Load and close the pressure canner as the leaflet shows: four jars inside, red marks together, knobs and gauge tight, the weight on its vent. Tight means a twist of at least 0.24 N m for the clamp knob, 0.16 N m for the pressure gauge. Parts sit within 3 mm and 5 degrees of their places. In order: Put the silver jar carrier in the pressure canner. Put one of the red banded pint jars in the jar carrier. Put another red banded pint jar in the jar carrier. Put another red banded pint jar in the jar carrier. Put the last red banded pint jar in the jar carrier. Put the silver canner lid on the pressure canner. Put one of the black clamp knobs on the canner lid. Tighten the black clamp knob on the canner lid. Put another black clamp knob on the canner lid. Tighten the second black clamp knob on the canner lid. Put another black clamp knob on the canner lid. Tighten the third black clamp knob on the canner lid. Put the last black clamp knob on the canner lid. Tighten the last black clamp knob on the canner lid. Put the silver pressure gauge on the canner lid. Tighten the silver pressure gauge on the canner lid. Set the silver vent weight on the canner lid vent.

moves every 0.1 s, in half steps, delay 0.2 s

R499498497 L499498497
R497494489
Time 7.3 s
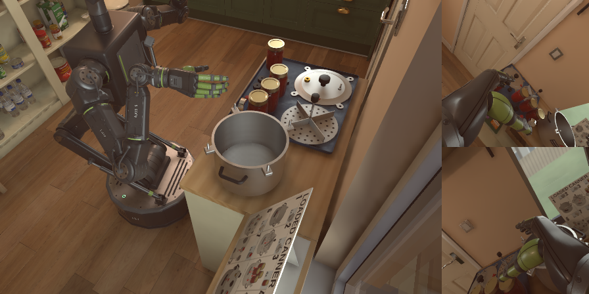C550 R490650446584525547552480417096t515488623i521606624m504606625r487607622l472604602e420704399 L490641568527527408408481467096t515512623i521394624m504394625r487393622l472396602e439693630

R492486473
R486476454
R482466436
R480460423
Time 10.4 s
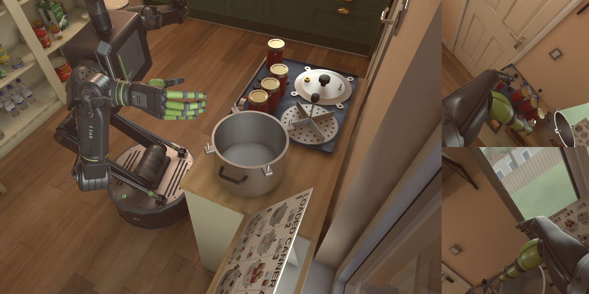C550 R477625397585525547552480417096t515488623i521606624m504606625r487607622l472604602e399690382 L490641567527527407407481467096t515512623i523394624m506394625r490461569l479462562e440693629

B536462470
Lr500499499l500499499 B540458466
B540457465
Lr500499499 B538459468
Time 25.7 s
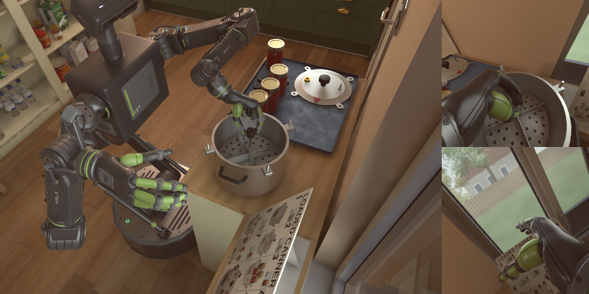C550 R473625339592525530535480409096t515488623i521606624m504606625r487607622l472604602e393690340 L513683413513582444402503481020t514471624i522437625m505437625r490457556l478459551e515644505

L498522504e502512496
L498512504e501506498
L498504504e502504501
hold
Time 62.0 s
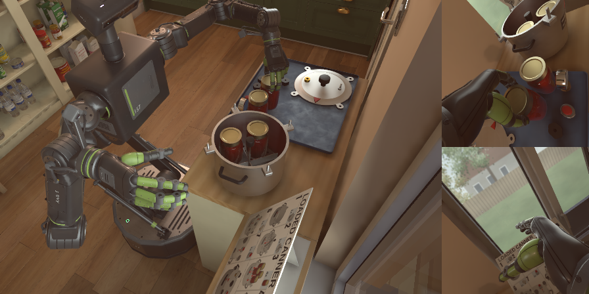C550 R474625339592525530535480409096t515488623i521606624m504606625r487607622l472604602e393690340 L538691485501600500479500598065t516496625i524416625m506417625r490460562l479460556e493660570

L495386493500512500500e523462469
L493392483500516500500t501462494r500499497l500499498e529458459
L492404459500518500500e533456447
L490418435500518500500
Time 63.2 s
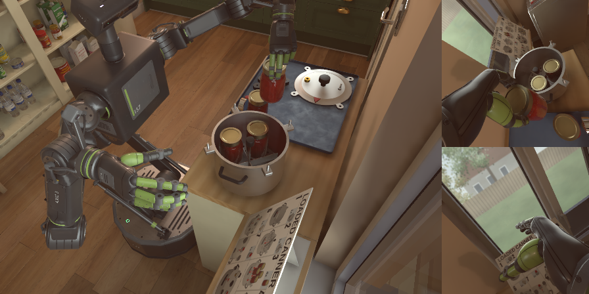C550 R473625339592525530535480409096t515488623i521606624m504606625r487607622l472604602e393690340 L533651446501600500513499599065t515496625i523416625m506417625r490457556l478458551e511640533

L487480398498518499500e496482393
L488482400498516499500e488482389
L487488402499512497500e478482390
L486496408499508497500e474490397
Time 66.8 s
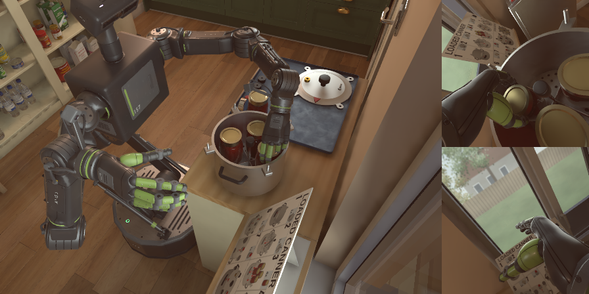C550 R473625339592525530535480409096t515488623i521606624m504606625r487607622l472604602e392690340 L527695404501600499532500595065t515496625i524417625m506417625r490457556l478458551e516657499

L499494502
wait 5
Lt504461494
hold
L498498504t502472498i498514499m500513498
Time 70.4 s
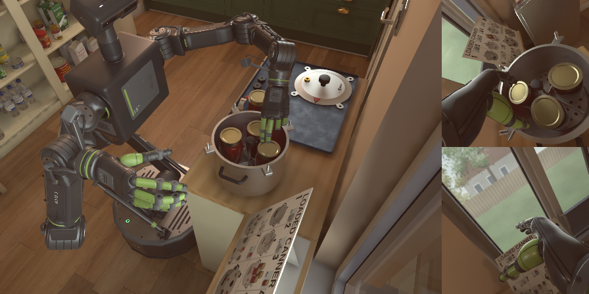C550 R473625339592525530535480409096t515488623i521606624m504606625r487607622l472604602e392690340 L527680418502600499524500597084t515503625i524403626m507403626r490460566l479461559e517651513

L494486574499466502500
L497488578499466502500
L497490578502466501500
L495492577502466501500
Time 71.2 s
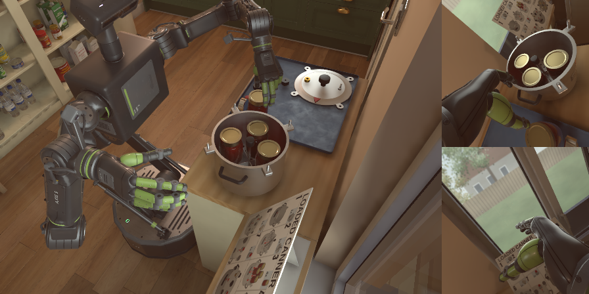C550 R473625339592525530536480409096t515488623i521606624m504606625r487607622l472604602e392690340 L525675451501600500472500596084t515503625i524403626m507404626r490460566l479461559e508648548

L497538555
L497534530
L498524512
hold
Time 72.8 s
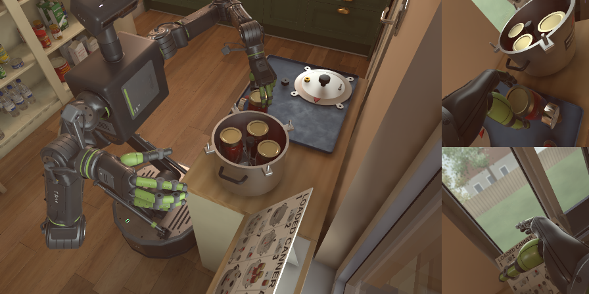C550 R473625339592525530535480409096t515488623i521606624m504606625r487607622l472604602e393690340 L525695468501600500462500592084t515503625i524403626m507404626r490460566l479461559e498658565

hold
hold
hold
Lt500497500i500504500m500504500
hold
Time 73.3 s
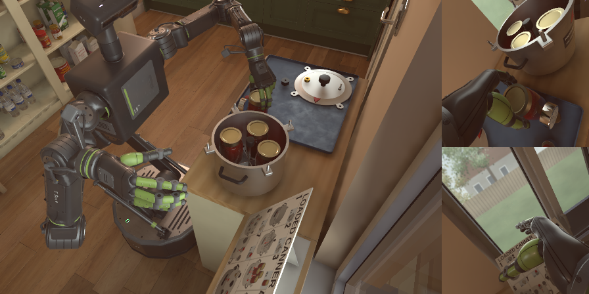C550 R473625339592525530535480409096t515488623i521606624m504606625r487607622l472604602e393690340 L525697468501600500462500592084t515503625i524403626m507404626r490460566l479461559e498658565

Lt500497500i500504500m500504500
Lt500497500i500504500m500504500
Lt500497500i500504500m500504500
Li500504500m500505500
Lt500497500i500504500m500505500
Li500504500m500505500
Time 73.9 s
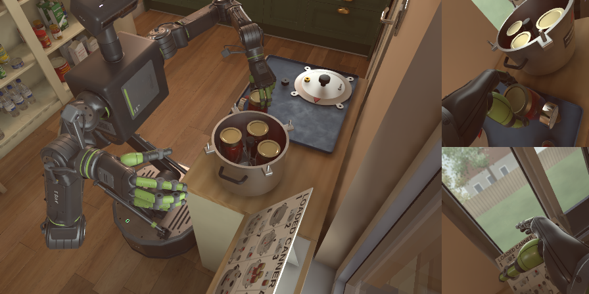C550 R473625339592525530535480409096t515488623i521606624m504606625r487607622l472604602e393690340 L525697468501600500462500592073t515498625i524410626m507410626r490460566l479461559e498658565

Lt500498500i500504500m500500499
Lt500495500i500502500m500503499
Lt501480499i499508500m500510498r500500498l500499498
Lt502466496i499515499m499517497r500500497l501500497
L499490502t502463494i498518498m499519496l501500497
L500476500t503462493i498520498m500521496r500500497l501500497
L498452499r500500497
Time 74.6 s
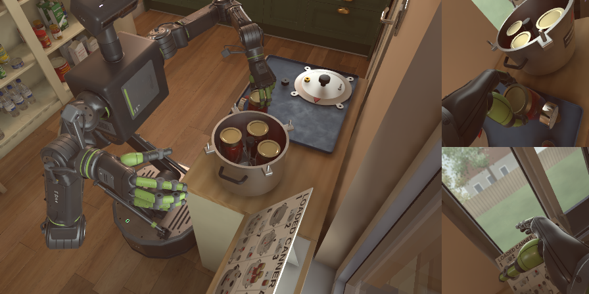C550 R473625339592525530535480409096t515488623i521606624m504606625r487607622l472604602e393690340 L525697468501600501462500592064t515493625i524414626m506414625r490460564l479461557e498658565

L498428499l500500498
L496404498500496500500t502462493r500500497l500500498e507466488
L494392494500490500500e509454480
L492390485500486500500r500499497l500499498
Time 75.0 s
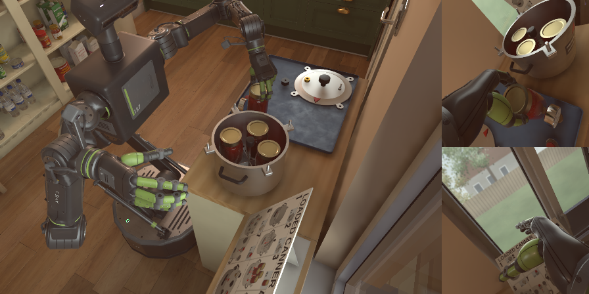C550 R473625339592525530535480409096t515488623i521606624m504606625r487607622l472604602e393690340 L525687468501600501461500592064t515493625i524415626m506415625r490460561l479461554e498656564

L491394475500484500500
L487402461500484500500
L482412445500482500500r500499499l500499499
L477426429500482500500e518436425
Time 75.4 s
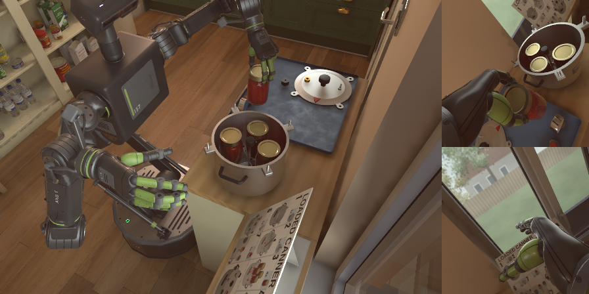C550 R473625339592525530535480409096t515488623i521606624m504606625r487607622l472604602e392690340 L524665464501600501451499587064t515493625i524415626m506415625r490459558l479460552e501646558

L475442416500482500500e514436419
L474460409498482499500t501462493r499499499l500499499e511444413
L474474406498482499500e507450408
L473488403501482498500e501456405
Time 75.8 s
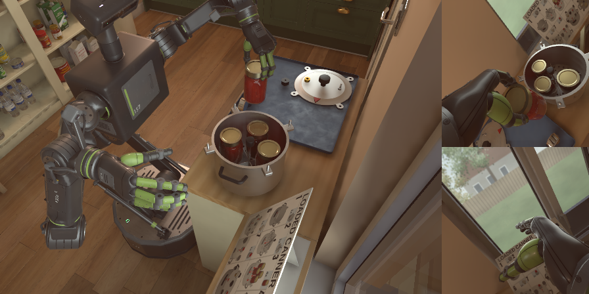C550 R473625339592525530535480409096t515488623i521606624m504606625r487607622l472604602e392690340 L519652448500600502440499580064t515493625i524415626m506415625r490458557l478459551e506633542

L473494403501482498500e496462402
L473498403498482499500e493468400
L475500404498482499500e485472401
L475502404498484499500e480478398
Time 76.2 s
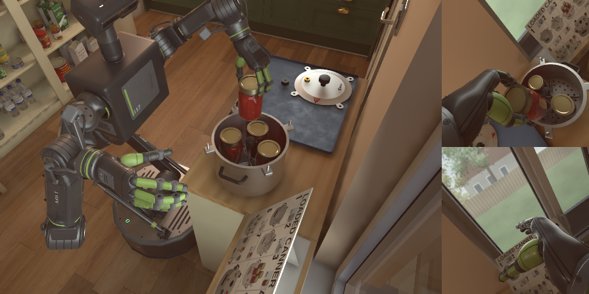C550 R473625339592525530535480409096t515488623i521606624m504606625r487607622l472604602e392690340 L513651426501600502430499571064t515493625i524415626m506415626r490458556l478458551e506623521

L474502409498488499500e476486401
L477500421498492499500e475492416
L481500438e478498431
L489504462498498499500e487502457
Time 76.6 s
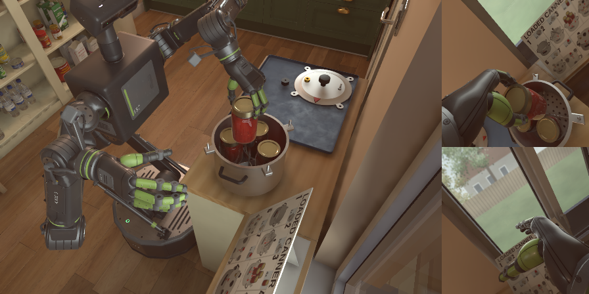C550 R473625339592525530535481409096t515488623i521606624m504606625r487607622l472604602e392690340 L508652405501600502422499563064t515493625i524415626m506415626r490458556l478458551e502619499

L495506484e495504479
L497502496500500500500e499502490
Le498500495
hold
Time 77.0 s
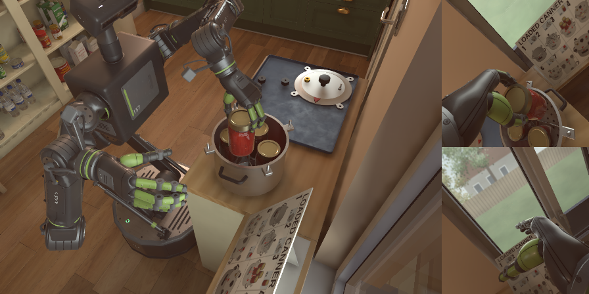C550 R473625339592525530535480409096t515488623i521606624m504606625r487607622l472604602e392690340 L506655397501600502421500562064t515493625i524415626m506415626r490458556l478458551e499619489

hold
L498520504499500497500
L500550504
L500576504501500498500
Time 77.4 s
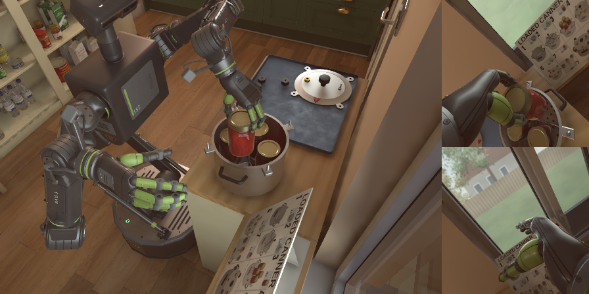C550 R473625339592525530535480409096t515488623i521606624m504606625r487607622l472604602e392690340 L505655397501600502422500562064t515493625i524415626m506415626r490458556l478458551e499619488

L500588504e519530499
L498594504e518532496
L498592504e517536493
L498582504e515534492
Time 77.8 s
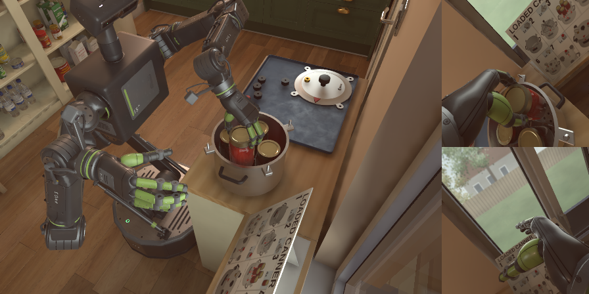C550 R473625339592525530535480409096t515488623i521606624m504606625r487607622l472604602e392690340 L506673397502600502422500562064t515493625i524415626m506415626r490458556l478458551e503625489

L498568504e512530491
L498548504e508522493
L498532504e504516493
L498518504e503510495
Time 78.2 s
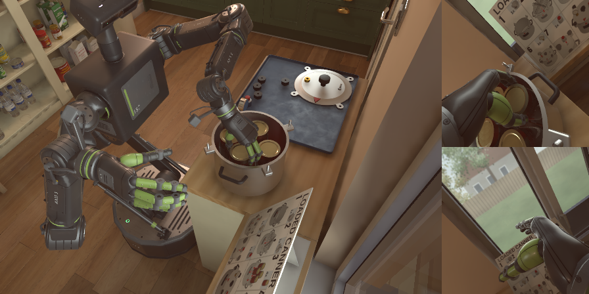C550 R473625339592525530535480409096t515488623i521606624m504606625r487607622l472604602e392690340 L505691398502600502422500562064t515493625i524415626m506415626r490458556l478458551e507632488

L498510504e502508496
L499502502e500504496
Le499502497
hold
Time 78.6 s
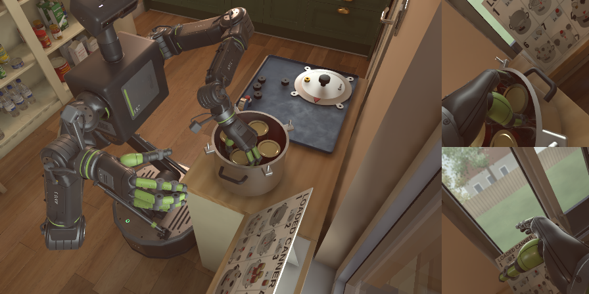C550 R473625339592525530535480409096t515488623i521606624m504606625r487607622l472604602e392690340 L505696398502600502422500562064t515493625i524415626m506415626r490458556l478458551e508635487

hold
L498500504t502471496i499515499m500515497r500499500
Lt500490500i499505500m500505500r500499500
Lt500501500i500499500m500499500r500501500
Lt500503500i500497500m500497500r500501500
Lt500505500i500495500m500495500
Lt500509500i500490500m500489500r500501504l500502504
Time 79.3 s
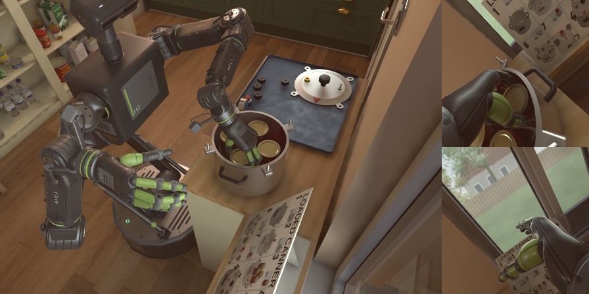C550 R473625339592525530535480409096t515488623i521606624m504606625r487607622l472604602e392690340 L505696398502600502422500562067t514495625i524413626m506413626r490458556l478458551e508635487

Lt500506500m500491500l500501503
Li500496500m500496500r500501507l501502505
Lt501500500
Lr500500504l500500502
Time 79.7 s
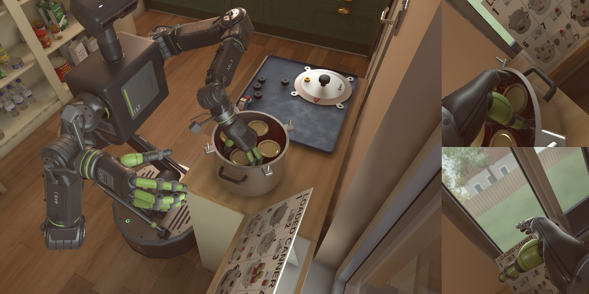C550 R473625339592525530535480409096t515488623i521606624m504606625r487607622l472604602e392690340 L505696398502600502422500562085t514503625i524403626m506403626r490459560l478460554e508635487

Lr500500502l500500502
Lr500500502l501501502
Ll501501503
L501494503t500496500i499505500m500505500
L501478503t500490500i499511500m500511500
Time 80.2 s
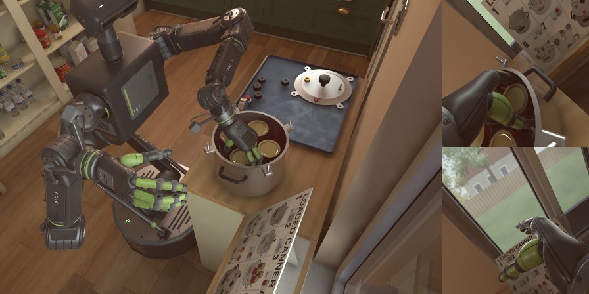C550 R473625339592525530535480409096t515488623i521606624m504606625r487607622l472604602e392690340 L505696398502600502422500562085t515503625i524404626m506403626r490460565l479461558e508635487

L502456505t500490499m500511499
L507430513t500492499i500503499m500505499
L515414522t500502500i500499500e492462527
L530414541497500501500t500487500i500508500m500508499r500500499l500499499e497464548
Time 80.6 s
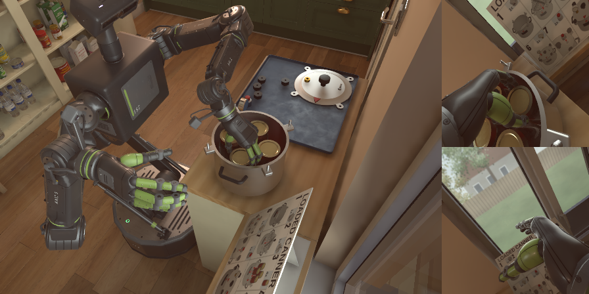C550 R473625339592525530535480409096t515488623i521606624m504606625r487607622l472604602e393690340 L506690398502600502422500562065t515494624i523413626m506414625r490460566l479461559e507633488

L543426560494500499500t501473497i499516499m500515498r500500497l500500497
L554450577486500497500t500494500i500502500m500502500r500501500l500499500
L561472585478498495500t499509500m500494501r500500501l500500501
L557492583471498491500t499516501r500500502
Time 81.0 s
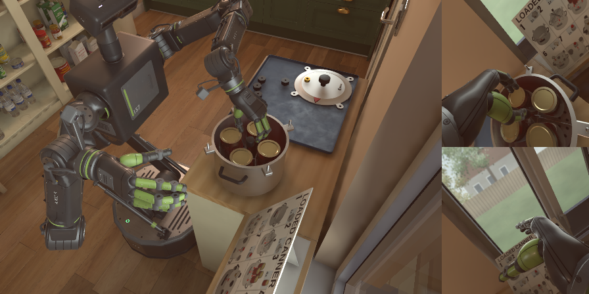C550 R473625339592525530535480409096t515488623i521606624m504606625r487607622l472604602e393690340 L513673407503600498422503562037t516476624i523424625m506424624r490460564l479461558e507627499

L553504579467496489500e509540618
L550510575466496486500e500546614
L550514572468496483500e493554605
L550518572470496479500
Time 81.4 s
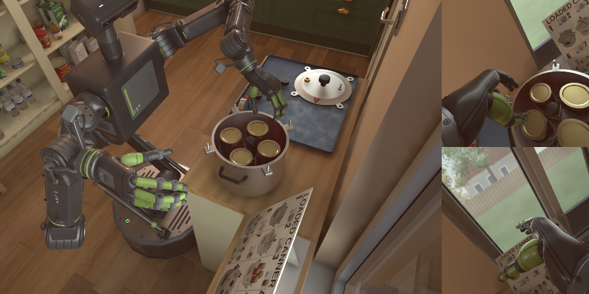C550 R473625339592525530535480409096t515488623i521606624m504606625r487607622l472604602e392690340 L526672424510597476421522557059t515490624i523416626m506416625r490460566l478461559e511633525

L549518574471494478500
L548520579475494479500
L554520581478492477500
L559520584486492479500
